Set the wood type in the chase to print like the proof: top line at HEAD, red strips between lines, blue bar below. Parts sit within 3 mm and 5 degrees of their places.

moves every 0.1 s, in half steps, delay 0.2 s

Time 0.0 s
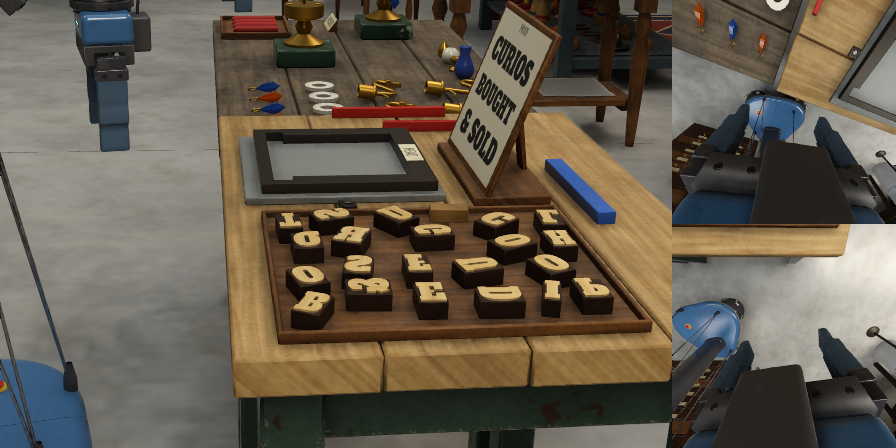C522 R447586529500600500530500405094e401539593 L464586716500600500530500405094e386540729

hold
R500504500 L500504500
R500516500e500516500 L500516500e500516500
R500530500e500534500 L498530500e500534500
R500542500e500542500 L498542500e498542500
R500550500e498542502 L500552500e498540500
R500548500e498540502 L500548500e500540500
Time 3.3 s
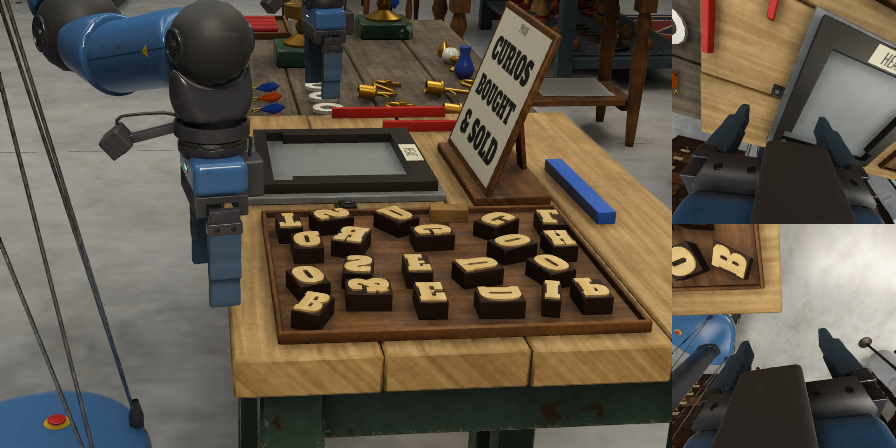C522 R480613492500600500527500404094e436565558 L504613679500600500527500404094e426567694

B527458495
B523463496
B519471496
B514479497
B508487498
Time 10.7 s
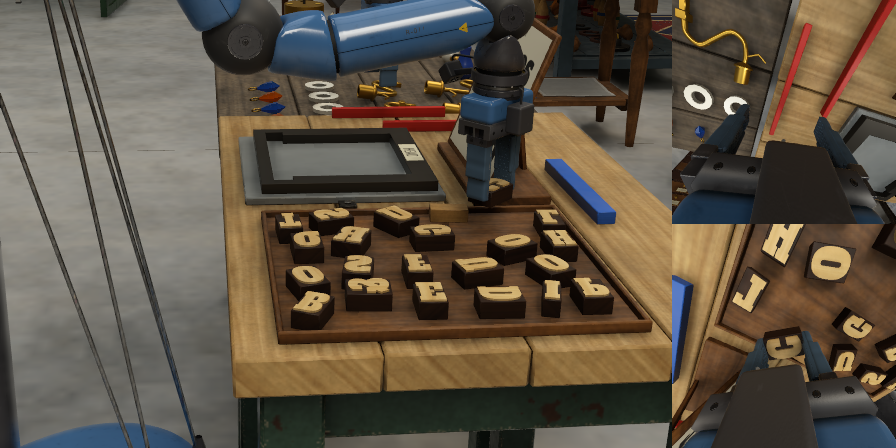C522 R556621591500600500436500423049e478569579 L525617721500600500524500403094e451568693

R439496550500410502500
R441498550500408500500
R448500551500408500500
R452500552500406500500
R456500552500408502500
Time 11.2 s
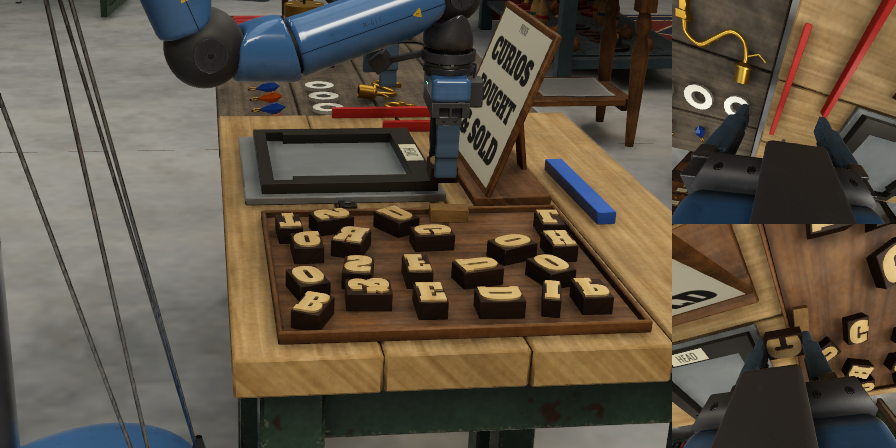C522 R541618604500600500513500401049e466574581 L525617721500600500524500403094e451568693

R460500551500408502500
R466500552500408500500
R468500552500408500500
R470502553502408500500
R474504551502412500500
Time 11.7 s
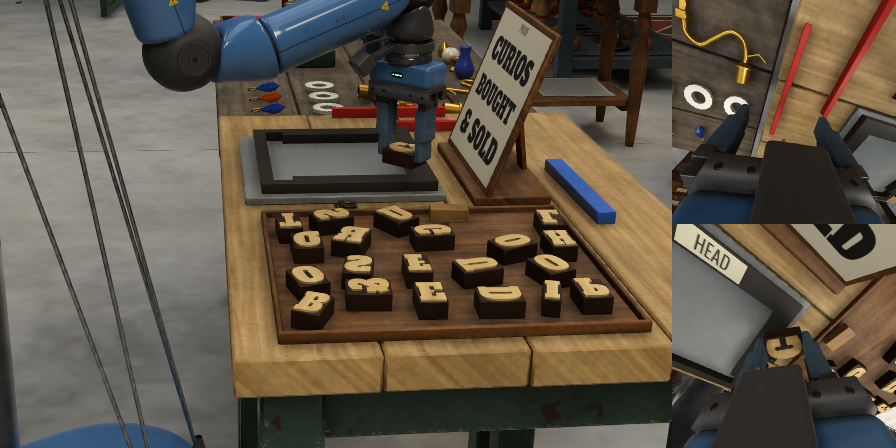C522 R529619618500600499586499448049e459576584 L525617721500600500524500403094e451568693

R482504539500430500500
R490506526500454500500
R494506511500478502500
R498504502
R500502500
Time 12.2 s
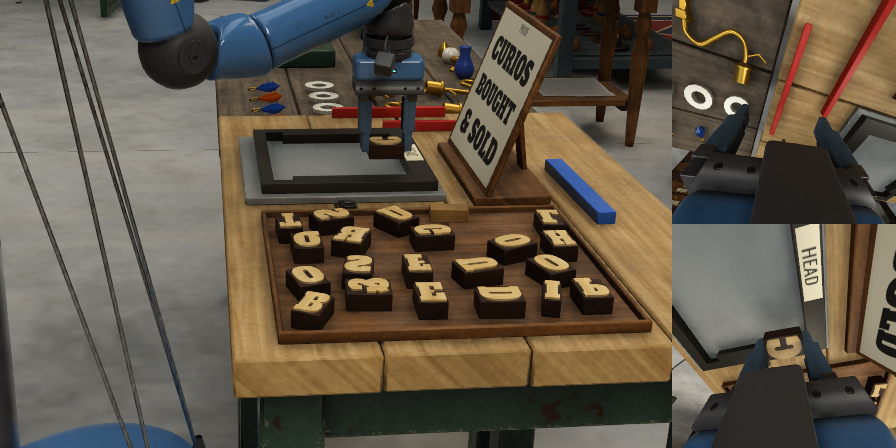C522 R524620629500600500599500510049e458576587 L525617721500600500524500403094e451568693

hold
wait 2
R500500498
hold
R500500500
hold
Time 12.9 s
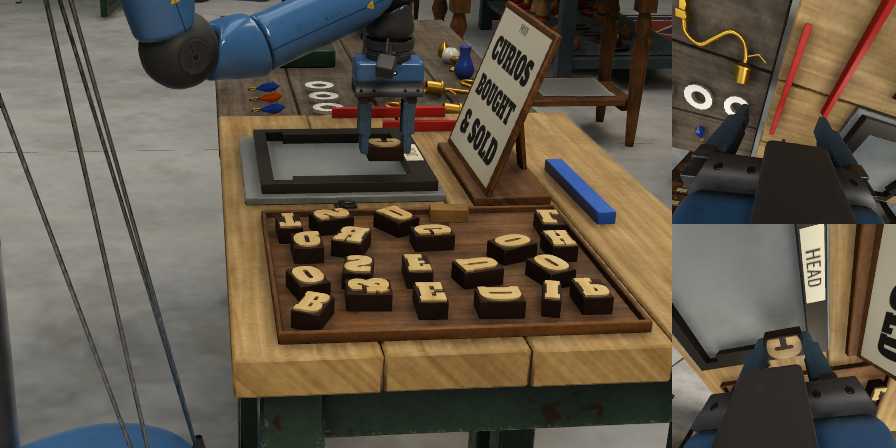C522 R524621629500600500599500510049e458576587 L525617721500600500524500403094e451568693

R498502500
R496518503500498498500
R494534503
R494534501
R498526498
R501516496
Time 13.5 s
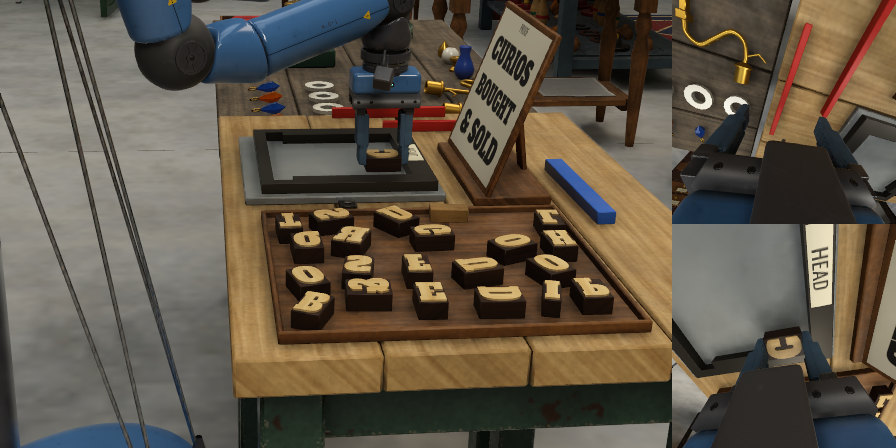C522 R523626629500600500599500511049e457576586 L525617721500600500524500403094e451568693

R501508492500500500510
R501504494500500500505
hold
hold
hold
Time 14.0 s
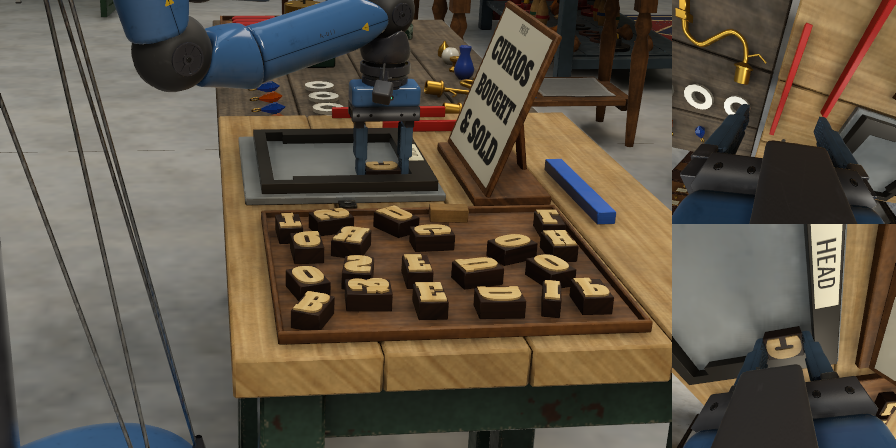C522 R523629628500600500599500511058e456577586 L525617721500600500524500403094e451568693

hold
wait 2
R500472500
R501450496
R508452472500498500500
R515468443500494500500
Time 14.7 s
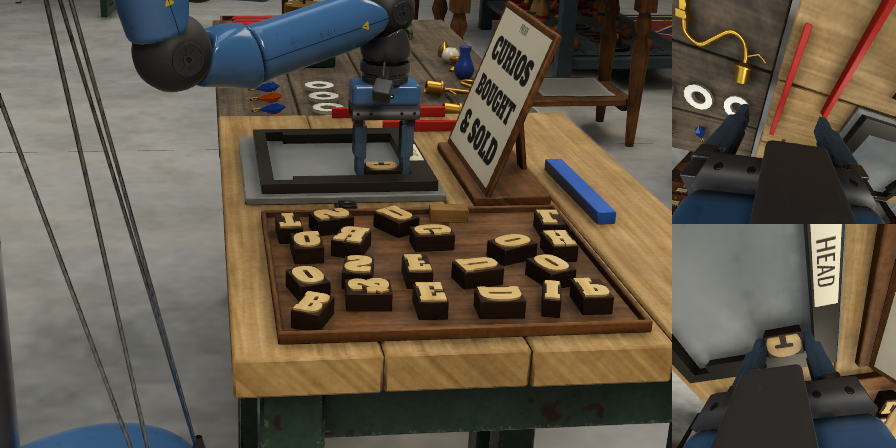C522 R523627628500600500599500511054e456577586 L525617721500600500524500403094e451568693

R526482409500492502500
R533492381500492502503
R536498373500492500500
R538500370498490498500
R538498370498490498500
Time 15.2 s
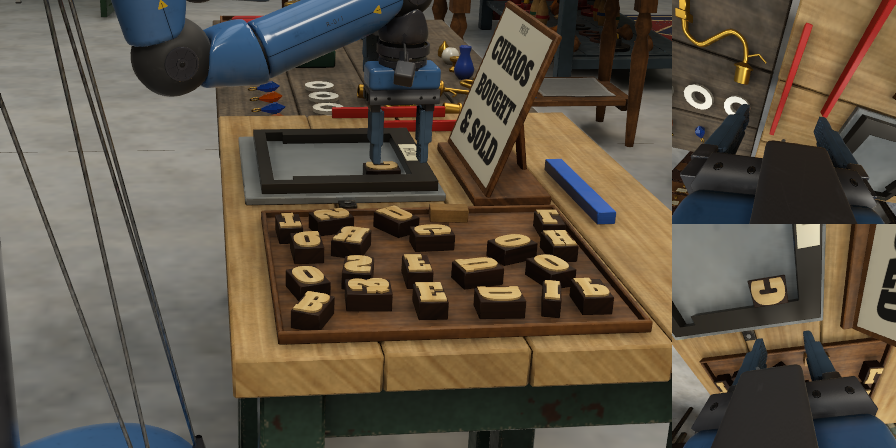C522 R529619609500600501599500516054e456577581 L525617721500600500524500403094e451568693

R538498370500490500500
R538500370498490500500
R538502370498490500500
R538504370498490498503
R537506376498492498500
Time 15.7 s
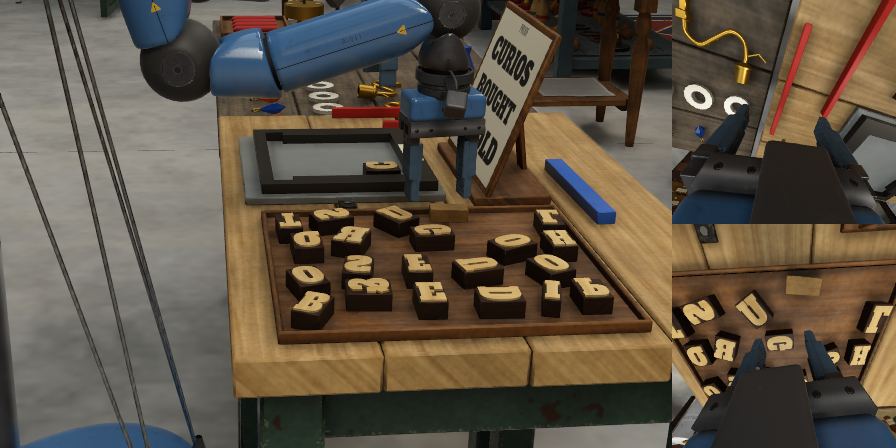C522 R540619573500600501597500526057e461576573 L525617721500600500524500403094e451568693

R527512404498494500500
R518516436498496500500
R509512470
R503504491500498498500
hold
